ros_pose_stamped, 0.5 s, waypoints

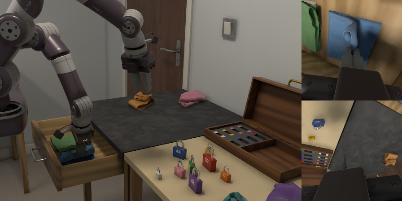R 485 -306 1053, 28 18 -94, -56 83 0, 29. L 323 -107 765, 5 38 -92, 2 -92 -38, 4. Base. Camera -1 -1281 1363, 45 84 -31, 89 -46 2
right_pose: {position: {x: 0.4854, y: -0.3064, z: 1.0528}, orientation: {x: -0.287, y: 0.943, z: 0.048, w: 0.162}}
right_gripper: {position: 0.0290}
left_pose: {position: {x: 0.3226, y: -0.1071, z: 0.7651}, orientation: {x: -0.981, y: -0.005, z: -0.028, w: 0.194}}
left_gripper: {position: 0.0044}
base: {forward: 0.0000, left: 0.0000, turn_left: 0.000}

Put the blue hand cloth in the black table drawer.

right_pose: {position: {x: 0.4849, y: -0.3068, z: 1.0529}, orientation: {x: -0.287, y: 0.943, z: 0.049, w: 0.162}}
left_pose: {position: {x: 0.3223, y: -0.1205, z: 0.7431}, orientation: {x: -0.978, y: -0.006, z: -0.034, w: 0.206}}
left_gripper: {position: 0.0000}
base: {forward: 0.0003, left: 0.0000, turn_left: 0.000}
